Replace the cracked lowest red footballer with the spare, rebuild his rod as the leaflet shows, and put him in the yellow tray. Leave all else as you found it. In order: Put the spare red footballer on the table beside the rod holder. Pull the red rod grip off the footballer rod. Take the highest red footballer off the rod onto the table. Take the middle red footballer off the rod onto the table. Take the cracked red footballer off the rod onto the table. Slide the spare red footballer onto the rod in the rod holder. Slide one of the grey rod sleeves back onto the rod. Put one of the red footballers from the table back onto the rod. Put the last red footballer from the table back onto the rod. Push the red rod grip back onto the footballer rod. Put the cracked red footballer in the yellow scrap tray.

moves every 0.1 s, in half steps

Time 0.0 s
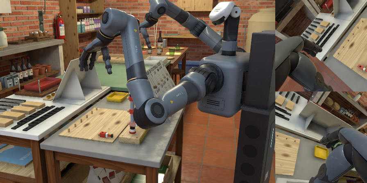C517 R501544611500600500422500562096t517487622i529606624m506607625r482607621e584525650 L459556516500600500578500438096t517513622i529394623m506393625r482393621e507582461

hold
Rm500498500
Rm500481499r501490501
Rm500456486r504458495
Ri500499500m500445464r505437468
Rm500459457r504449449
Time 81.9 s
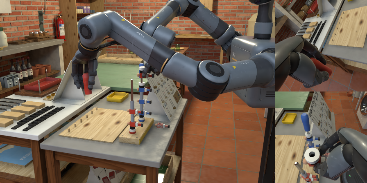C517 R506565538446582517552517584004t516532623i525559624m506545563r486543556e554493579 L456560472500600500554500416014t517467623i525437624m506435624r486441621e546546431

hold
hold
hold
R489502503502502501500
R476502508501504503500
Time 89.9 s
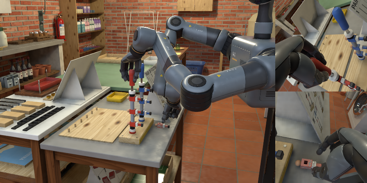C517 R533632572467594510555510583016t517524623i526569625m506544574r487540566e544520598 L492572542498600503554503416014t517467623i525437624m506435624r486441621e541559445

L500510500t501486496i500507498m500507498
L500510500t502483494i500509497m500508497
Lt502480494i500511497m500509497
Lt502480493
Lt502479493i499511497
Lt502481494
L500506500t502482494i500510497
L500502500t502483494
L500500500t502484495i500509497m500508497
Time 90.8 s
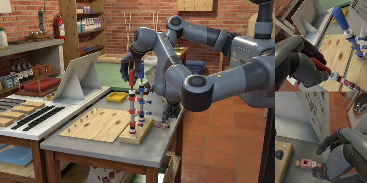C517 R533632572467594510555510583016t517524623i526569625m506544574r487540566e544520598 L492572542498600503554503416014t517467623i525437624m506435624r486441621e541559445

L500498500t502485495
Li500508497
L501498498t501491498i500505499m500506498
Li500505499
hold
Lt501491497i500505498
L500496500
L500494500
Lt501489497i500506499
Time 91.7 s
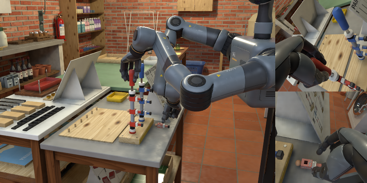C517 R533632573467594510555510583016t517524623i526569625m506544574r487540566e544520598 L492572542499600503554503416015t517468623i525437624m506435624r486441621e541559445

Lt501485495i500508498m500507497
Lt501483494i500509497m500508497
Li500509497r500501500
R500500500 Lt501488496i500507498m500506498
R497508501 L501496498t500496499i500502499m500502499
R493516501500498500500t500501500i500499500 L501498498t500501500i500499500m500499500r500499500
R487524502t500504500i500497500 Lt500501500i500499500m500499500r500497500
R484528505t500501500i500499500 Lt500502500i500498500m500498500r500497500
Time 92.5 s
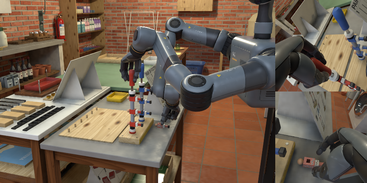C517 R531635573467594510555510583015t517525623i525568625m506544574r487540566e543523597 L492572542498600503554503416018t517469623i525435625m506434625r486441621e541559445

R487524504t500504499i500497499 Lt500502500i500498500m500498500r500496500
R489518503t500501500i500498500 Lt500507500i501495500m500494500r499493500
R496510503t500507500i500493500 Lt500512500i501489500m500490500r499485500
R500504500t500499501i500499501 Lt500512500m500491500
Rt500505499i500496499m500500499r500500499 L502502501m500496500r499491500
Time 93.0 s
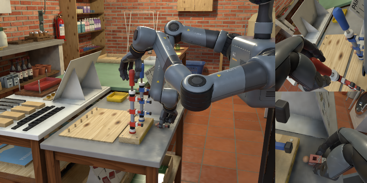C517 R528640574467594510555510583007t517530623i525563625m506544574r487540566e542526597 L492572542499600503554503416039t517480624i526425625m506424625r485427621e541559445

R500500500t500502500i500497500m500500501r500500501 Lm500499500
Rt500504500i500496500
Rt500501500i500499500
Rt501506498i500494497m500500498r500500498 L498498499
Rt501511497i499490496m500500497r500500497 L492496494
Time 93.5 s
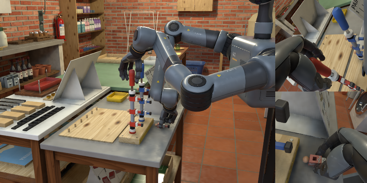C517 R528640574467594510555510583005t517531623i525561625m506544575r487540567e542526597 L492572542499600503554503416044t517483623i526423625m506423625r485423621e541559445

Rt501511496i499490496r500500497 L481492488
Rt501512497i499489497m500500497r500500497 L466486478
R500498500t502511497m500500497r500500497 L457480466
R500488500i499489496m500500497r500500497 L454474449
R503474499t503510497m500500497r500500497 L456468437
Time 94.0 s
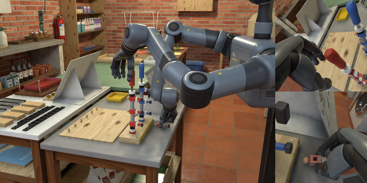C517 R528639574467594510555510583003t515532623i525560625m506544570r487540562e542525597 L483568534499600503554503416044t517483623i526423625m506423625r485423621e541556443

R508450497 L460466425
R512426495m500500497r500501497 L464464418498500499500
R513408493 L466462414
R513400493t503511497m500500497r500501498e537432519 L465462416
R507396490 L465464416498500499500
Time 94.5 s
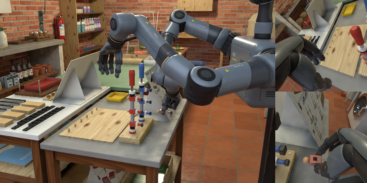C517 R531618572467594510554511583004t516532623i525560624m506544566r487541558e549511602 L473558512499600502554502416044t517483623i526423625m506423625r485423621e543551436

R502394488 L465464416
R498394487501502498500t504511497m500501498r500501499 L465464416498500499500
R498394487 L464464418
R496394487 L464464418498500499500e500462496
R494394486502502501500 L464464418
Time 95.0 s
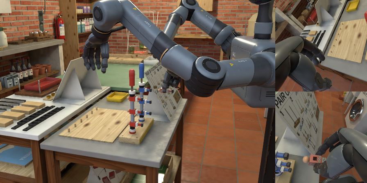C517 R531589569468594510555511583004t517532623i525560624m506545563r486542557e561497608 L462548489500600501553501415044t517483623i526423625m506423625r485423621e544543434

R495394484 L468468423497500501500
R496396487e539468502 L473474434
R489396492501502498500e537470499 L481480454498498499500
R481396497501504498500 L489486474
R465404511 L495492488
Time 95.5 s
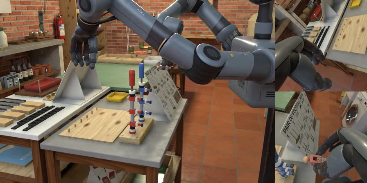C517 R529560566468594511557510582004t517532623i525560624m506545563r486542557e571489610 L456541474500600500554500416044t517483623i526423625m506423625r485423621e543535437

R445416528502502501500e522482498 L497498496
R429432542e518480491
R424446551502502501500e507492495
R430456565e503502508
R441464580501502503500e508508520
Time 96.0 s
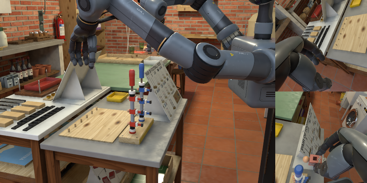C517 R512542578468594511558510581004t517532623i525560624m506545563r486542557e574487610 L456541473500600500554500416044t517483623i526423625m506423625r485423621e543535437

R464474594e521512533 L501500503
R488484604502502501500e534516547
R507492607e541518555
R518498609502502501500e548524559
R522500606
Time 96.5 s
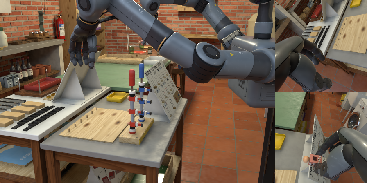C517 R509538605468594511559510580004t517532623i525560624m506545563r486542557e583491623 L456541473500600500554500416044t517483623i526423625m506423625r485423621e543535437

R520500605502502501500
R522500606
R522500606500504500500
R522500606
R522500606503502499500
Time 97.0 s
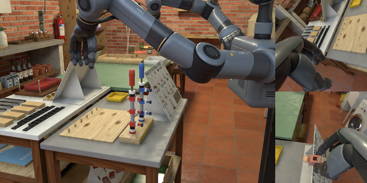C517 R514538634468594511560511579004t517532623i525560624m506545563r486542557e596502636 L456541473500600500554500416044t517483623i526423625m506423625r485423621e543535437

R522500606
R522500606503502499500
R524500605
R530500603502502501500
R538502601
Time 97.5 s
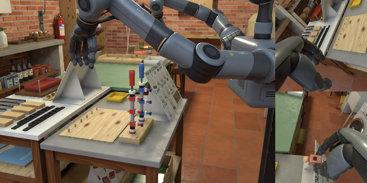C517 R521538663469594512561511579004t517532623i525560624m506545563r486542557e605513643 L456541473500600500554500416044t517483623i526423625m506423625r485423621e543535437

R546504598502502501500
R553506593
R558506591503502499500
R559506590
R559506590
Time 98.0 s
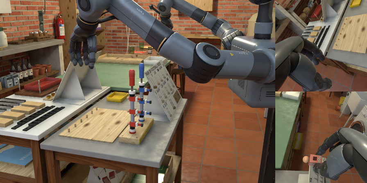C517 R535540688469594512562511578004t517532623i525560624m506545563r486542557e615526646 L456541473500600500554500416044t517483623i526423625m506423625r485423621e543535437

R559506590502502501500
R559506590
R559506590
R559506590
R559506590
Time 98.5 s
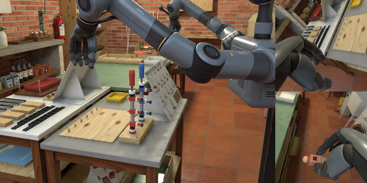C517 R551542713468594512562511578004t517532623i525560624m506545563r486542557e621531646 L456541473500600500554500416044t517483623i526423625m506423625r485423621e543535437

R559506590503502499500
R558506589e496496500
R556504588e486492502
R554504582
R549504575
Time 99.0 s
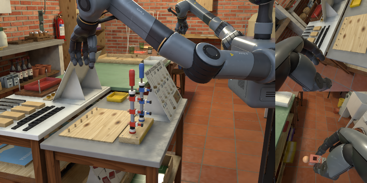C517 R567544737469594512562511577004t517532623i525560624m506545563r486542557e619528646 L456541473500600500554500416044t517483623i526423625m506423625r485423621e543535437

R535502554
R519498533
R506496514
R500498504
hold
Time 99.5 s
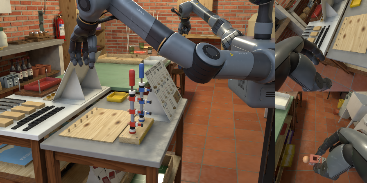C517 R573545746468594513562510577004t517532623i525560624m506545563r486542557e615524646 L456541473500600500554500416044t517483623i526423625m506423625r485423621e543535437

R500498500
hold
B500500501
B503500508
B507500522
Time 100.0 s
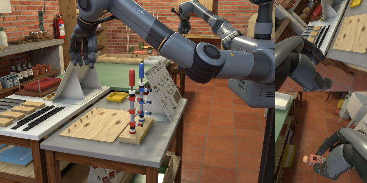C517 R571545746468594513562510578004t517532623i525560624m506545563r486542557e614524646 L456541472500600500554500416044t517483623i526423625m506423625r485423621e543535436

R495500497 L497502496 B511500539
R489498494 L495504493 B515501554
L496504491 B518501563
B520501568
R499498497 B521501569
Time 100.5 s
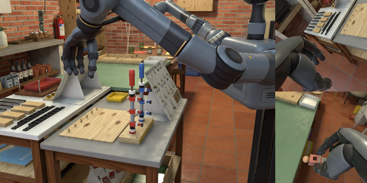C517 R518545728466594507545510589004t517532623i525560624m506545563r486542557e581524639 L460541437500600500570500429044t517483623i526423625m506423625r485423621e553535419

B521501568
B519501563
B516501554
R504498502 B513501542
R507498504 B508500526
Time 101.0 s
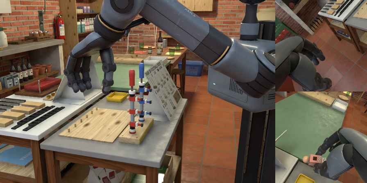C517 R465545696466594499524510596004t517532623i525560624m506545563r486542557e546524624 L474541399500600500584500446044t517483623i526423625m506423625r485423621e569535403

R508500506 L502496505 B503500510
R509504509 L502496510
hold
R499500502
hold
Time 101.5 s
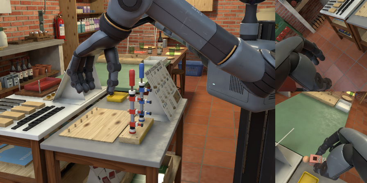C517 R462545694466594498523510597004t517532623i525560624m506545563r486542557e544524622 L475541398500600500585500448044t517483623i526423625m506423625r485423621e570535403

L498502495
hold
hold
hold
hold
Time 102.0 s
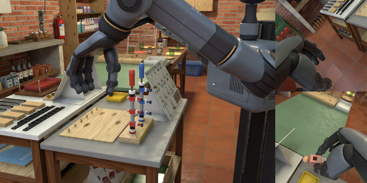C517 R462545694466594498523510597004t517532623i525560624m506545563r486542557e544524622 L475541398500600500585500448044t517483623i526423625m506423625r485423621e569535403

R499510497
R502524496
R504548497
R504568497
R502584496500502500500
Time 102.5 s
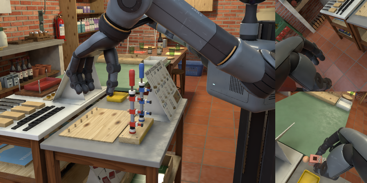C517 R462555693466594499523510597004t517532623i525560624m506545563r486542557e548529625 L475541397500600500585500448044t517483623i526423625m506423625r485423621e570535403

R501592494e520540513
R502596492498502499500e516542508
R502596492e514536507
R503596495e513530505
R502596492500500500500e506534501
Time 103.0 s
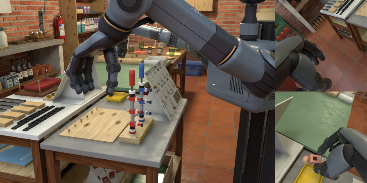C517 R462581691467594499525510596004t517532623i525560624m506545563r486542557e552539627 L475541397500600500585500448044t517483623i526423625m506423625r485423621e569535403

R504596493501502498500e503536499
R502594492
R505588496
R502572496
R502552496e496532495
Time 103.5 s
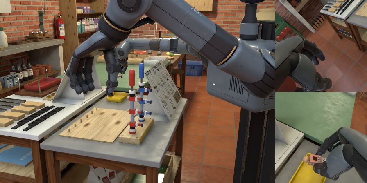C517 R463604689468595500526509596004t517532623i525560624m506545563r486542557e552547626 L475541397500600500585500448044t517483623i526423625m506423625r485423621e570535403

R501532498500502500500e497530494
R501514498
hold
hold
hold
hold
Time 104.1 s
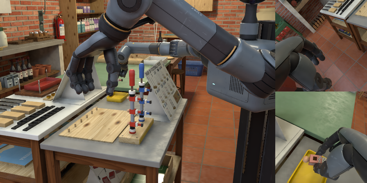C517 R463610689468595500526509596004t517532623i525560624m506545563r486542557e552551625 L475541397500600500585500448044t517483623i526423625m506423625r485423621e570535403

R500488500
R500472500
R500448500
R501434498
R499444497e503486504
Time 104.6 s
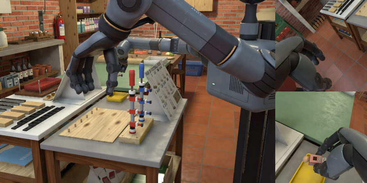C517 R463600689467595500526509596004t517532623i525560624m506545563r486542557e553546626 L475541398500600500585500448044t517483623i526423625m506423625r485423621e570535403

R500464500
R500482500
hold
hold
hold
hold
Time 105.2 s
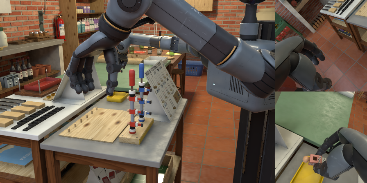C517 R463595689468595500526509596004t517532623i525560624m506545563r486542557e553545627 L475541397500600500585500448044t517483623i526423625m506423625r485423621e570535403

hold
Re502490501
Re496472503
R500500500e495464502
Re495462502
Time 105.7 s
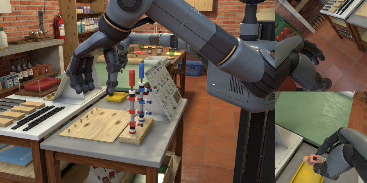C517 R463595689468595500527509596004t517532623i525560624m506545563r486542557e553540627 L475541398500600500585500448044t517483623i526423625m506423625r485423621e569535403

Re492462498
R498500499498498499500e491464495
Re492468494
Re491472495
R501500498e491476495
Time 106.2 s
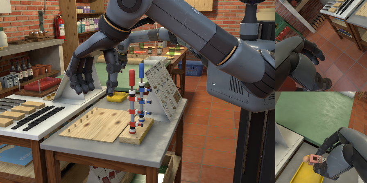C517 R463595689468595499526509596004t517532623i525560624m506545563r486542557e550531626 L475541397500600500585500448044t517483623i526423625m506423625r485423621e570535403

Re494476495
R501502498e492476494
Re492480494
hold
Re493488496
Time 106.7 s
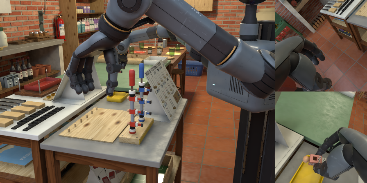C517 R463595689468595500526509596004t517532623i525560624m506545563r486542557e549526625 L475541397500600500585500448044t517483623i526423625m506423625r485423621e569535403

R500500500
Re494488495
hold
R501502498e496490495
Re495492497
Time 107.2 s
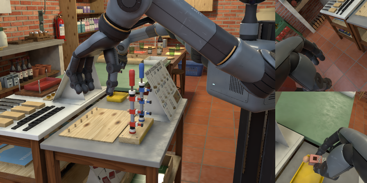C517 R463595689468595500526509596004t517532623i525560624m506545563r486542557e547523623 L475541398500600500585500448044t517483623i526423625m506423625r485423621e570535403

hold
hold
hold
R503510504
R502524505
R502548505
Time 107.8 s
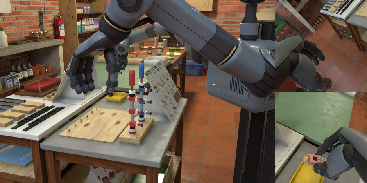C517 R463598689468595500526509596004t517532623i525560624m506545563r486542557e545523623 L475541397500600500585500448044t517483623i526423625m506423625r485423621e570535403

R502568505
R501576507498500499500
R502580505
R503578504
R503574499t501511497
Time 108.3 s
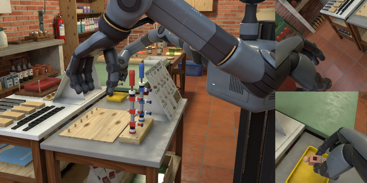C517 R463618691468595499526510596004t517532623i525560624m506545563r486542557e536530620 L475541398500600500585500448044t517483623i526423625m506423625r485423621e570535403

R503570499
R502566501e479544496
R502558501
R503546499
R499530497
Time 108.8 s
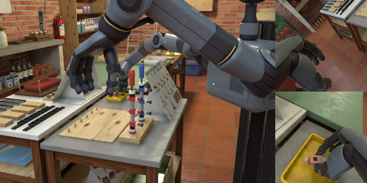C517 R463635691468595499526510596004t516532623i525560624m506545563r486542557e530540619 L475541398500600500585500448044t517483623i526423625m506423625r485423621e570535403

R500518500t502508498i499492498
R500508500t501503499i500497499
R500504500t500499500i500501500
Rt500499500
Rt500498500i500502500
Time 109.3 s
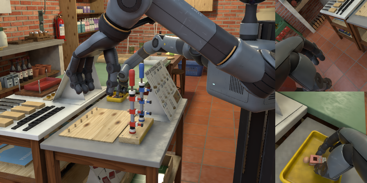C517 R463638691468595499526510596007t515530623i525562624m506545563r486542557e529543619 L475541398500600500585500448044t517483623i526423625m506423625r485423621e570535403

Rt500498500i500502500
Rt500496500i500504500
Rm500499502r500499502
Rt501497500i500503500m500500506r500499505
R500492500i500502500m500500506r500499505
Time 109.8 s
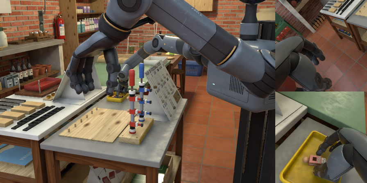C517 R463638691468595499526510596013t515526623i525566624m506545565r487541559e529543619 L475541397500600500585500448044t517483623i526423625m506423625r485423621e570535403

R500480500t501498500m500500506r500499506
R500462500m500500505r500499505
R501440498m500499505r500499504
R500420500t500500501i500501501
R500404500r500500501
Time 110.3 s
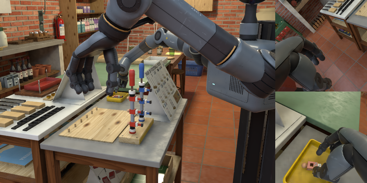C517 R463625691468595500526509596015t516524623i525568625m506544574r487540566e534534620 L475541398500600500585500448044t517483623i526423625m506423625r485423621e570535403

R500396500m500500501
R500394500
R500398500
R500406500
R500426500
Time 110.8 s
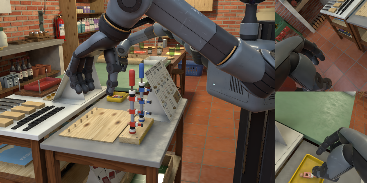C517 R463597691468595499526509596015t516525624i525568625m506544575r487540566e545523623 L475541397500600500585500448044t517483623i526423625m506423625r485423621e570535403

R498450499
R498474499
R499490502
hold
hold
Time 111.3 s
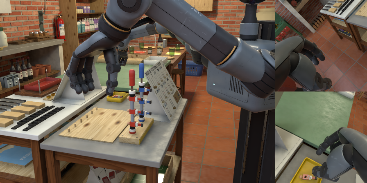C517 R463590691468595499526510596015t516525624i525568625m506544575r487540566e547521623 L475541398500600500585500448044t517483623i526423625m506423625r485423621e570535403

hold
hold
hold
hold
hold
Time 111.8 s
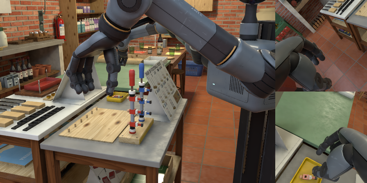C517 R463590691468595499526510596015t516525624i525568625m506544575r487540566e547521623 L475541397500600500585500448044t517483623i526423625m506423625r485423621e570535403

hold
hold
hold
hold
hold
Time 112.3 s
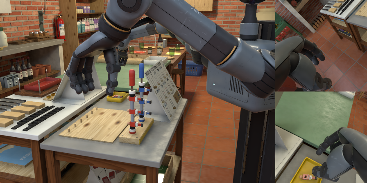C517 R463590691468595499526510596015t516525624i525568625m506544575r487540566e547521623 L475541398500600500585500448044t517483623i526423625m506423625r485423621e570535403

done
